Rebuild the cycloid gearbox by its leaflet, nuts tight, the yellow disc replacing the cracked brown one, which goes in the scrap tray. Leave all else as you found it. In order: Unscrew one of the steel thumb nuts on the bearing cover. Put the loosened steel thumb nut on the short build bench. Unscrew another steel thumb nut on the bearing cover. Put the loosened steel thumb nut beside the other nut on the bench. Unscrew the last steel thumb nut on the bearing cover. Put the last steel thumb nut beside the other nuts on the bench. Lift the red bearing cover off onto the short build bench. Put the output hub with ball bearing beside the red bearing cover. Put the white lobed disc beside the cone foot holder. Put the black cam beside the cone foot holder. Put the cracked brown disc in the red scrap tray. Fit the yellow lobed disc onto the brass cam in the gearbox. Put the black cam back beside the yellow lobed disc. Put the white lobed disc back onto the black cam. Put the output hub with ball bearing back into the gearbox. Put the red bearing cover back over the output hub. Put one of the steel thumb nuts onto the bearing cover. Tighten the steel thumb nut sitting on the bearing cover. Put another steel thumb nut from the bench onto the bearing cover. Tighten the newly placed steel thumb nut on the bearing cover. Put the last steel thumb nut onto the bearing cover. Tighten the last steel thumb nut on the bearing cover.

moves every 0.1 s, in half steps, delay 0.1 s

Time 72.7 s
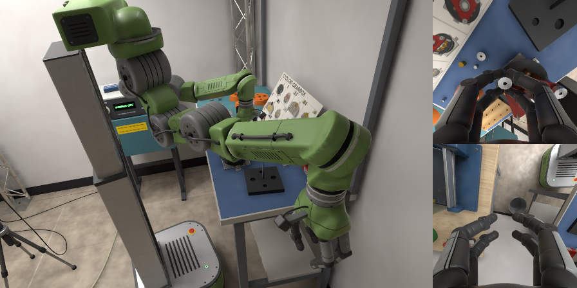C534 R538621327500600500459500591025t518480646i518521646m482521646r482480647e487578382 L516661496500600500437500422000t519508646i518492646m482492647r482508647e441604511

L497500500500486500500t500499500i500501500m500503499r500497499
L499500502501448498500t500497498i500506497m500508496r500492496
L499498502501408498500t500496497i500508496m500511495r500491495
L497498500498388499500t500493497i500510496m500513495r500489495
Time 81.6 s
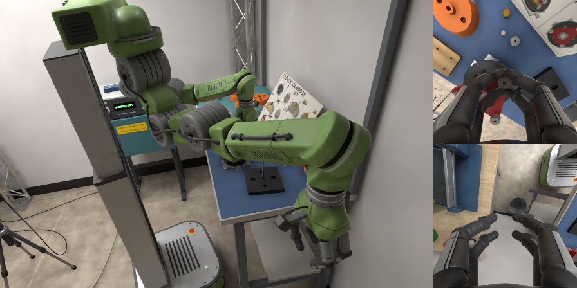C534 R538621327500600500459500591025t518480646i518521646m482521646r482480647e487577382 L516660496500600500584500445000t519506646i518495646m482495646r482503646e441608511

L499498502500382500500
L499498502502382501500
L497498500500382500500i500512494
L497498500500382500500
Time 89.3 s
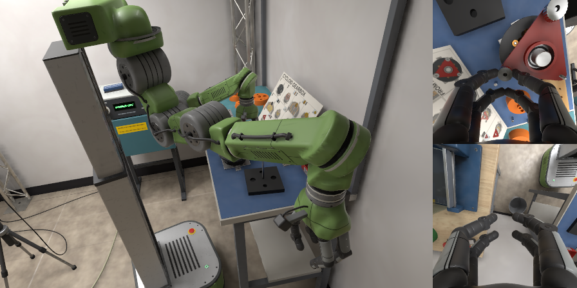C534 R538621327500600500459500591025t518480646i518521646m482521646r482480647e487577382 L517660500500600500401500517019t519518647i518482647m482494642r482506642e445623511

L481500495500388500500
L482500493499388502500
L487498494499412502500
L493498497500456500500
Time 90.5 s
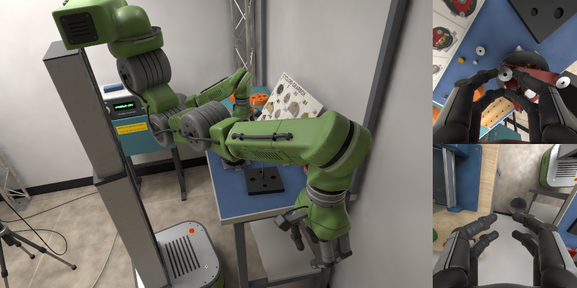C534 R538621327500600500459500591025t518480646i518521646m482521646r482480647e487577382 L513659499500600500434500425019t519518647i518482647m482494642r482506642e442624511

L499464502500508500500
L501466498500528500500
L507476498500550500500
L514486496500576500500
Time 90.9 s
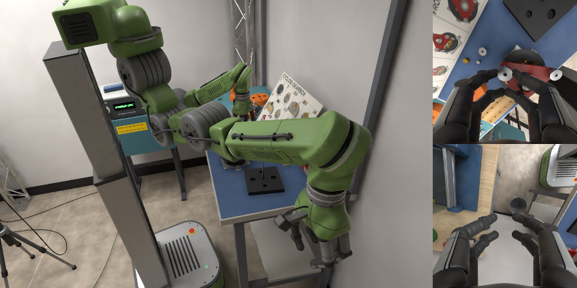C534 R538621327500600500459500591025t518480646i518521646m482521646r482480647e487577382 L513653499499600500427499431019t519518647i518482647m482494642r482506642e442618511

L517492495500596500500
L519496495498608499500
L521498493498612499500
L521498493500612497500
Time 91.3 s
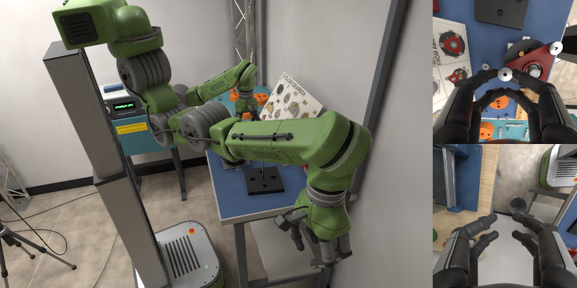C534 R538621327500600500459500591025t518480646i518521646m482521646r482480647e487577382 L518652497499600500400499501019t519518647i518482647m482494642r482506642e447613510

L519500492500612497500
L518502494500612500500
L519504495500614500500
L521506493498614499500
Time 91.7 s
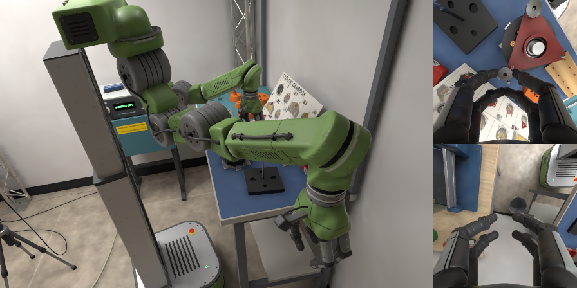C534 R538621327500600500459500591025t518480646i518521646m482521646r482480647e487577382 L523652496499600500433499574019t519518647i518482647m482494642r482506642e450609509

L521510493498612499500
L519512495501612498500
L519516495501612498500
L519520495498612499500
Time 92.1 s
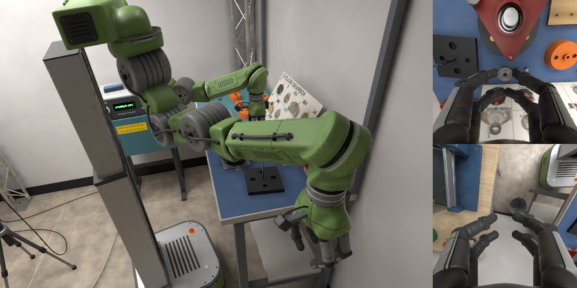C534 R538621327500600500459500591025t518480646i518521646m482521646r482480647e487577382 L527655494499600500500500600019t519518647i518482647m482494642r482506642e453606508

L518528494498612499500
L518542494498612499500
L519554495500608497500
L517574495500594497500
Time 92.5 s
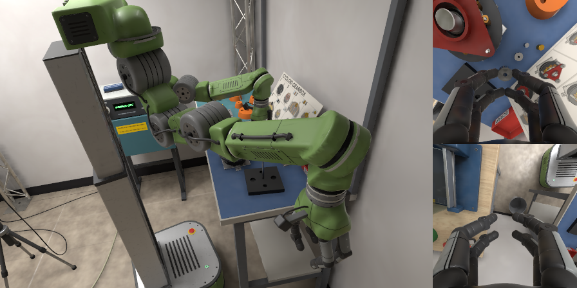C534 R538621327500600500459500591025t518480646i518521646m482521646r482480647e487577382 L532661493499600500574501568019t519518647i518482647m482494642r482506642e456604507

L511584496500572497500
L504578498500542497500
L500562500500518497500
L496544502
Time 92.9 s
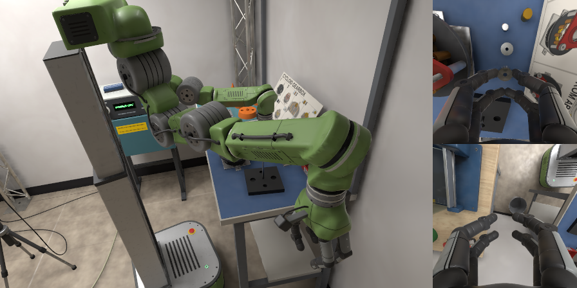C534 R538621327500600500459500591025t518480646i518521646m482521646r482480647e487577382 L535679492500600500598500519019t519518647i518482647m482494642r482506642e460607507

L496532502
L496520502
L499510502
L497504500500500500500
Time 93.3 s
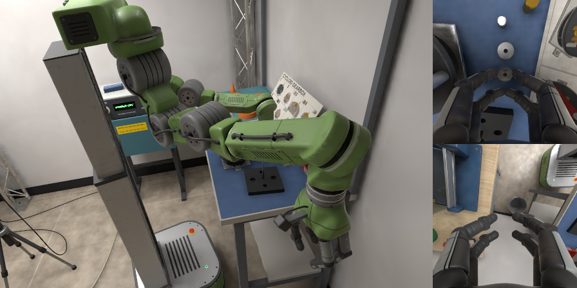C534 R538621327500600500459500591025t518480646i518521646m482521646r482480647e487577382 L535685492500600500598500518019t519518647i518482647m482494642r482506642e460609507

hold
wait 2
Lt500493498i500510497m500503499r500497499
Lt500501500i500501500m500501500r500499500
Li500499500m500499500r500501500
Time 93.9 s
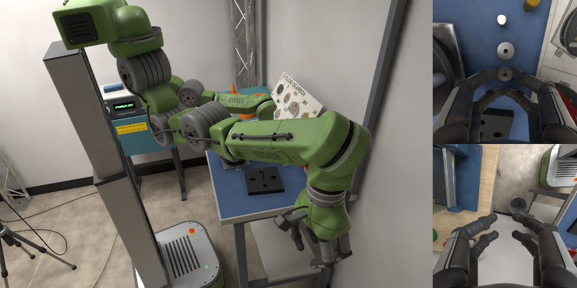C534 R538621327500600500459500591025t518480646i518521646m482521646r482480647e487577382 L535686492500600500598500518021t519519647i518482647m482494643r482507643e460609506

Lt500501500i500498500m500498500r500502500
Lt500501500i500498500m500498500r500502500
Lt500502500i500498500m500497500r500503500
Lt500507500i500494500m500488502r500512502
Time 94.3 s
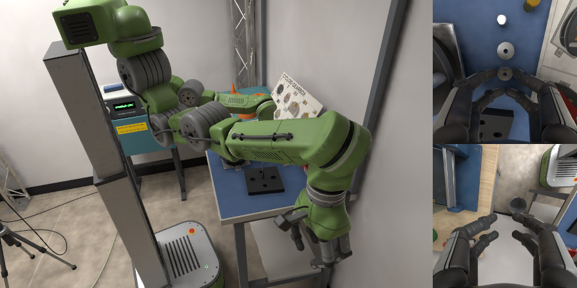C534 R538621327500600500459500591025t518480646i518521646m482521646r482480647e487577382 L535686492500600500598500518025t519520647i518479647m482492643r482509643e460609506

Lt500505500m500486503r500513503
Li500497500m500487503r500512503
Lm500492502r500508502
Lt500500499i500500499
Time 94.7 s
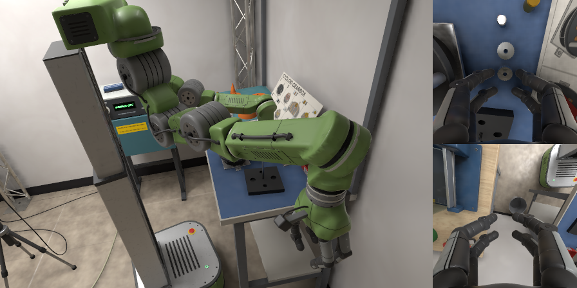C534 R538621327500600500459500591025t518480646i518521646m482521646r482480647e487577382 L535686492500600500598500518035t519526647i518474647m482477646r482523646e460609506

Lm500497500
hold
Lm500499500r500501500
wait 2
L497484503t500496500i500504500m500504500r500495500
L497466503
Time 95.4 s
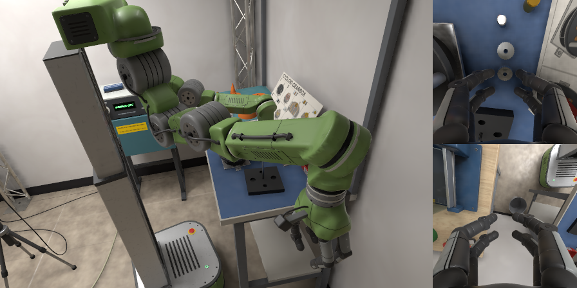C534 R538621327500600500459500591025t518480646i518521646m482521646r482480647e487577382 L535686492500600500598500518035t519526646i518474646m482475646r482525647e460609506

L497444500t500496500i500504500m500504500r500495500
L496430499500502500500t500496500i500504500m500504500r500495500
L493412499500508500500t500496500i500504500m500504500
L490398500502514501500t500498499i500504499m500504499r500496499
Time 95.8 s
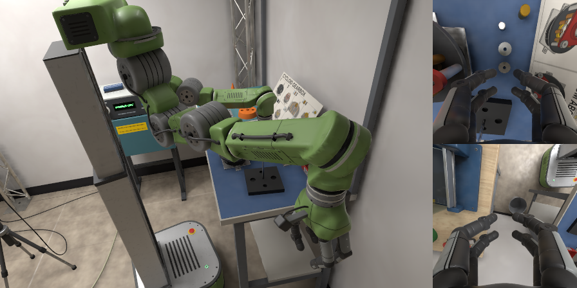C534 R538621327500600500459500591025t518480646i518521646m482521646r482480647e487577382 L535673492501600500599499517024t519520646i518480646m482480646r482519647e458606507

L485394496502522501500t500493498i500511497m500511497r500488496
L479398494500534503500t500499500i500501500m500502500r500498500
L469412491500552503500t500494499i500508498m500508498r500492498
L462430490500566503500t500502502i500496502m500496502r500506502
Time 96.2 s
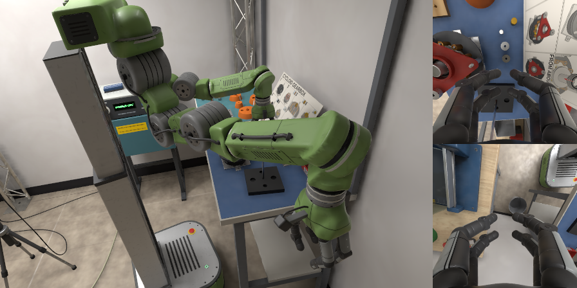C534 R538621327500600500459500591025t518480646i518521646m482521646r482480647e487577382 L532652491501600500600499497014t519515645i518486645m482486645r482512645e455598507

L452458487500584503500
L446480485500596503500
L441494481502604501500
L441496481500606500500
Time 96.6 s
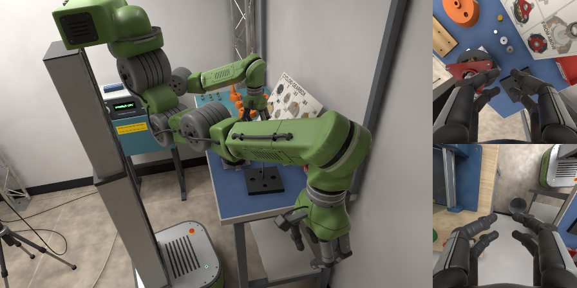C534 R538621327500600500459500591025t518480646i518521646m482521646r482480647e487577382 L524644488501600500584499446017t519517647i518483646m482484646r482516646e449595506

L440500482500606503500m500499500e457510499
L441500481500608503500
L441500481500608503500
L441498481500606500500
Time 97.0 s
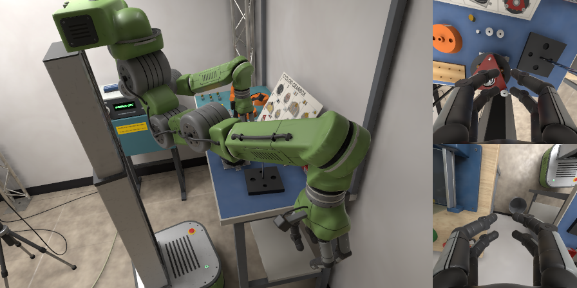C534 R538621327500600500459500591025t518480646i518521646m482521646r482480647e487578382 L510644483501600500512500401018t519517647i518483647m482483647r482517646e436595507

L443500485500602500500
L447502486500594503500
L457510486500578503500
L468520489502560501500
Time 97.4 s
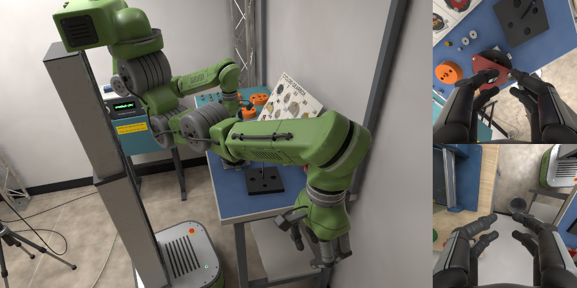C534 R538620327500600500459500591025t518480646i518521646m482521646r482480647e487578382 L500644480501600500450500414018t519517647i518483647m482482647r482517646e429598508

L477540494500538500500
L484556497499522502500
L492554501499510502500
L496546502500504500500
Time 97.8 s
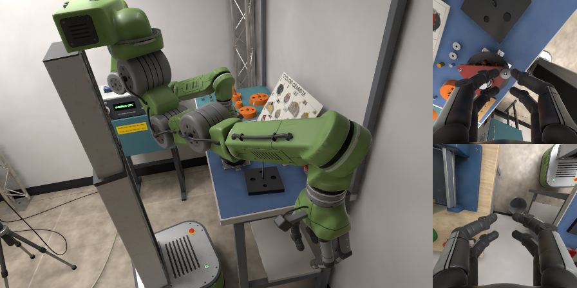C534 R538621327500600500459500591025t518480646i518521646m482521646r482480647e487578382 L495652478500600500425500434018t519517647i518483647m482482647r482517646e425603508

L497536500
L497528500
L497514500
hold
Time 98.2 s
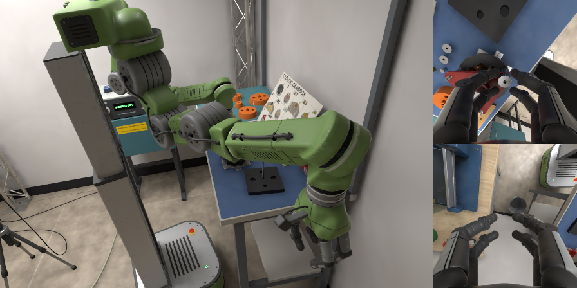C534 R538621327500600500459500591025t518480646i518521646m482521646r482480647e487578382 L495660478499600500423500436018t519517647i518483647m482482647r482517646e425606509

hold
L497500500498498499500t500496499i500503500m500503500r500498500
L499500502500496500500t500494499i500505500m500505500r500495500
L497500503500494500500i500505500m500505500
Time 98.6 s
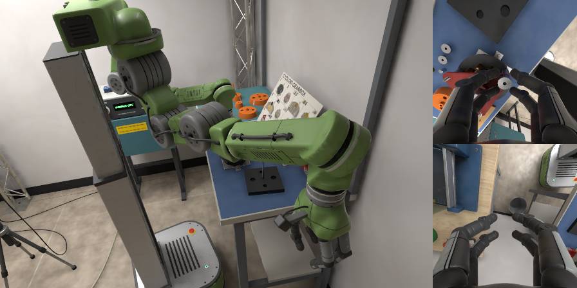C534 R538621327500600500459500591025t518480646i518521646m482521646r482480647e487578382 L495661478500600500424500435015t519515647i518484647m482484647r482516647e424607509

L497500500500494500500t500495500i500505500m500505500r500495500
L497500500500494500500t500496500i500505500m500505500r500495500
L497498500500496500500t500496500i500505500m500505500r500495500
L496498502500494500500t500496500i500505500m500505500r500495500
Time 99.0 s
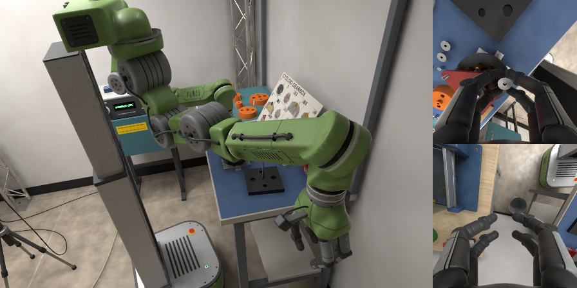C534 R538621327500600500459500591025t518480646i518521646m482521646r482480647e487578382 L495661478500600500427500432001t519508646i518491647m482490647r482510647e425607509

L499498502500494500500t500496501i500505500m500506500r500497500
L499498502500494500500t500498499i500505498m500505498r500495498
L497500500498488499500t500494497i500511495m500511495r500489495
L497500500500450497500i500510496m500509496r500489496
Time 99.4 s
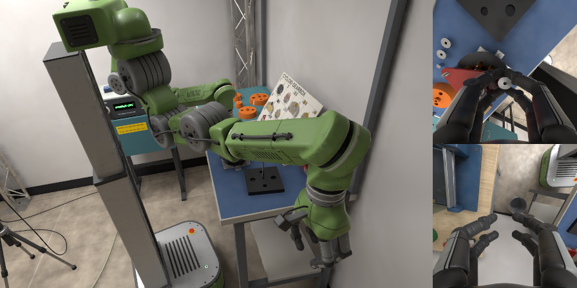C534 R538621327500600500459500591025t518480646i518521646m482521646r482480647e487578382 L495661478500600500432499427000t519506646i518493647m482494646r482507647e424608509

L497498500501408498500t500493497i500511496m500510496r500489496
L497498500500388500500t499492497i500511495m500511495r500489495
L499498502500384500500t499491496i500513494m500513494r500488494
L499498502500382500500t500490496i500514494m500514494r500487494
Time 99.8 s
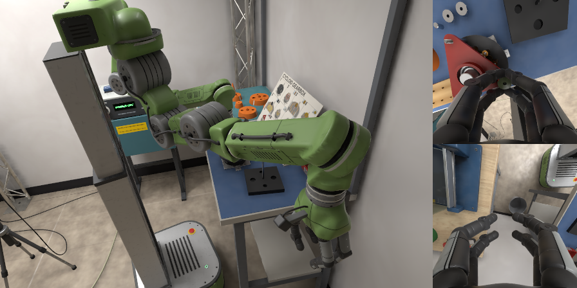C534 R538621327500600500459500591025t518480646i518521646m482521646r482480647e487578382 L495661478500600500488500401000t519506647i518494647m482494647r482505646e425610509

L497498500500382500500i500514493m500515493
L497498500500382500500
L499498502500384500500
L499498502500382500500
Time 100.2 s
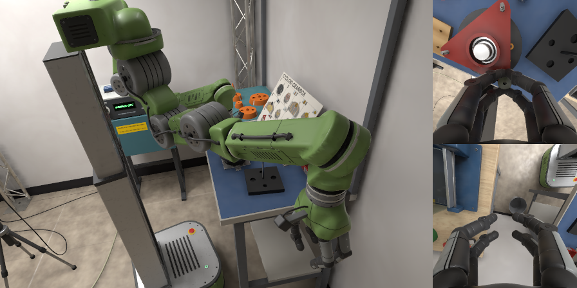C534 R538621327500600500459500591025t518480646i518521646m482521646r482480647e487578382 L495661478500600500568500427000t519506647i518495647m482494647r482505646e425615508

L499498502500382500500
L497498500500382500500
L497498500500384500500
L497498500500384500500
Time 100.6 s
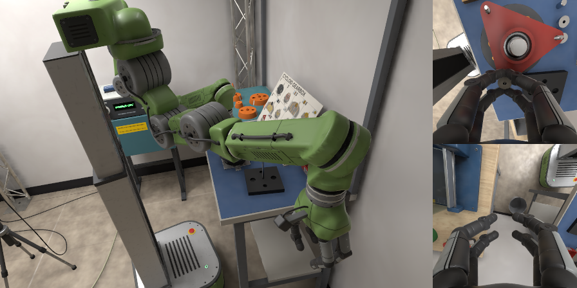C534 R538621327500600500459500591025t518480646i518521646m482521646r482480647e487578382 L495661478500600500599500515000t519506647i518495647m482494647r482505646e427620508

L499498502500384500500e506506499
L499498502500382500500
L497498500500382500500e505502497
L497498500500384500500e503498497
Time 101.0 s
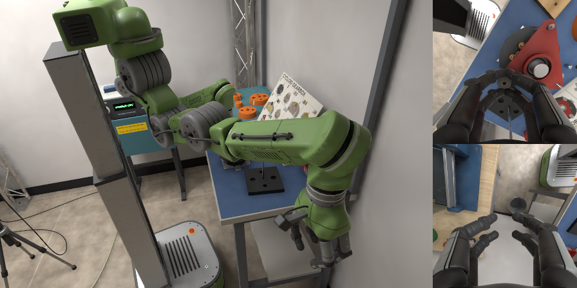C534 R538621327500600500459500591025t518480646i518521646m482521646r482480647e487578382 L495661478500600500562500579000t519506647i518495647m482496646r482503646e427621507

L497498500500384500500e504498498
L497498500500384500500e504500498
L497498500500382500500r500488494e504498498
L497498500500382500500e503498497
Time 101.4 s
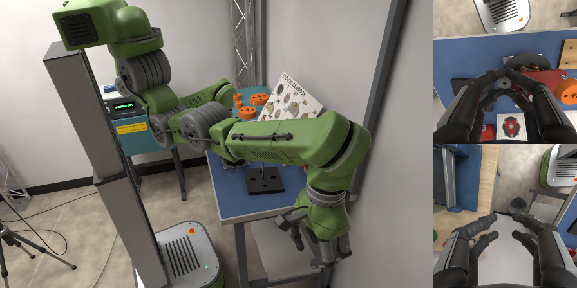C534 R538621327500600500459500591025t518480646i518521646m482521646r482480647e487577382 L495661478500600500471499596000t519506647i518495647m482497646r482504646e427621507

L497498500500382500500e501498498
L497498500498382499500e501500498
L497498500498382499500e501500498
L497498500500384500500e503500497
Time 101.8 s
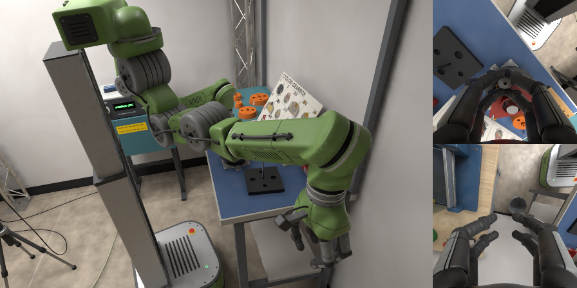C534 R538621327500600500459500591025t518480646i518521646m482521646r482480647e487577382 L495661478500600500413500549000t519504646i518497646m482496646r482503646e427621507

L497498500500384500500
L497498500500384500500r500489495e504510498
L497498500500390500500m500512494
L497498500500430500500i500511495
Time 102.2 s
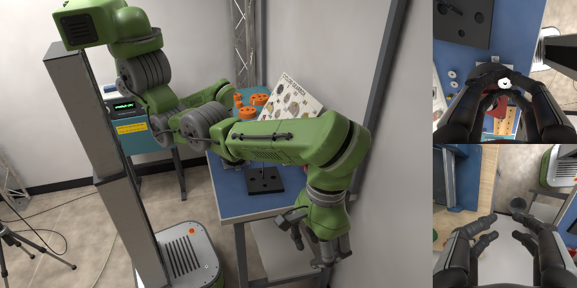C534 R538621327500600500459500591025t518480646i518521646m482521646r482480647e487578382 L495661478499600500409499458000t519504647i518497645m482496646r482503646e428623507

L497498500498474499500
Lm500512495r500490495
Lt499492496i500510495m500511495
Lr500491495
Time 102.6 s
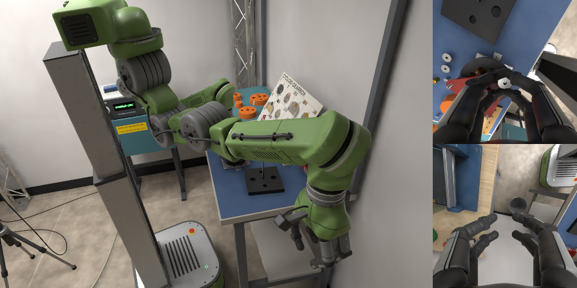C534 R538621327500600500459500591025t518480646i518521646m482521646r482480647e487578382 L495661478500600499415500448000t519504646i518497646m482496646r482503646e428624507

L497500500501502498500t499497498i500505497m500506497r500496497
L497500500501512498500t500505499i500496499m500496499r500505500
L497498500500552500500t500510500i500489500m500490500r500511501
L497498500500594500500t500511501i500487502m500488501r500512502
L499498502500614500500t500508501i500488502m500488502r500512502
